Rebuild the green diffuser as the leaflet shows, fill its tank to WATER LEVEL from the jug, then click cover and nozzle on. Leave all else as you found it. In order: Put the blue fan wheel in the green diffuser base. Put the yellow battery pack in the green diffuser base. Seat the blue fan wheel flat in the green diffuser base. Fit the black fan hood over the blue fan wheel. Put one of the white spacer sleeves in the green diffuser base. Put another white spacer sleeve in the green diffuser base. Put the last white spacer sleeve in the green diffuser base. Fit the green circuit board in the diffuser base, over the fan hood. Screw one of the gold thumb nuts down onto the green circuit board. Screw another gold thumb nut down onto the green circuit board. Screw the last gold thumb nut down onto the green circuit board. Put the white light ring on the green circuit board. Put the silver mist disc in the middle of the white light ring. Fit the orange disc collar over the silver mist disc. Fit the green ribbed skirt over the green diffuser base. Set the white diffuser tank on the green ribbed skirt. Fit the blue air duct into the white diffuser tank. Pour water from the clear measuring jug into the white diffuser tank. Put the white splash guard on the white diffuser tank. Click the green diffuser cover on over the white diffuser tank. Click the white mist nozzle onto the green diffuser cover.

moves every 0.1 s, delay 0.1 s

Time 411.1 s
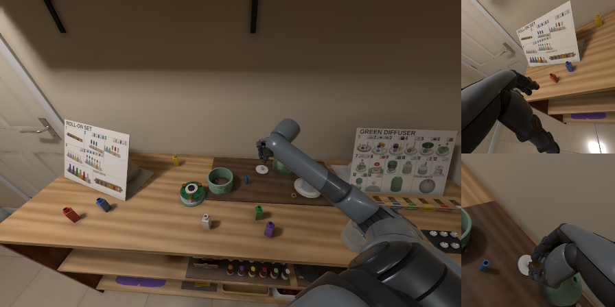C538 R532615385501600500482500598012t517532623i525561625m506559624r487542557e591597297 L363580267500600500542500409096t517513622i529394623m506393625r482393621e389593181 E475538

R450500485500495501500
R451500485500496500500e480503515
R450500485500496500500
R450500485500495501500
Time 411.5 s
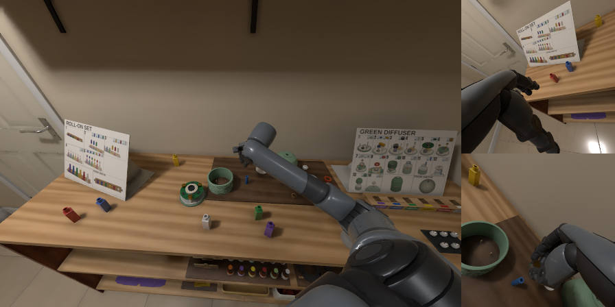C538 R510615379501600500475500597012t517532623i525561625m506559624r487542557e582599304 L363580267500600500542500409096t517513622i529394623m506393625r482393621e389593181 E475538

R450501485500495501500
R451501486500496500500
R451501486500495500500t502514496r500501499
R451502485500495501500t502516495i499489496
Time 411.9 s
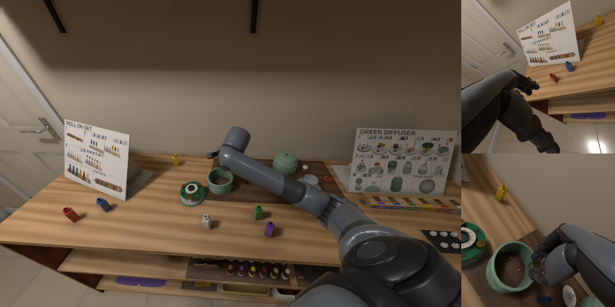C538 R490616373501600500469500595012t517532623i525561625m506559624r487542557e572601308 L363580267500600500542500409096t517513622i529394623m506393625r482393621e390593181 E475538

R451505485500495501500t502513496i499491497m500494497
R452508486500496500500t502511497i499492497m500495498
R454514486500496500500
R460520488500496501500t502512497e475502502
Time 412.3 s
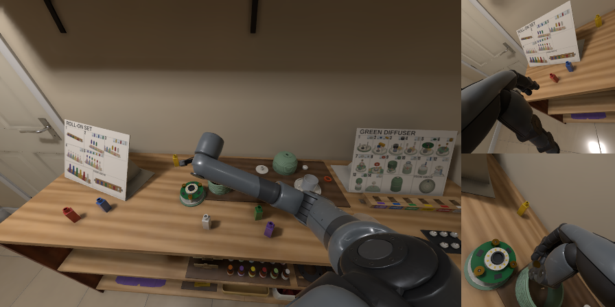C538 R465619366501600500462500592012t517531623i525560625m506559624r486543556e553602313 L363580267500600500542500409096t517513622i529394623m506393625r482393621e390593181 E475538

R474523492500497501500t502514496i499491497m500494497
R488521496t502516495i499490497
R496514498t502517495m500493497
Rt501514496i499491497m500495498
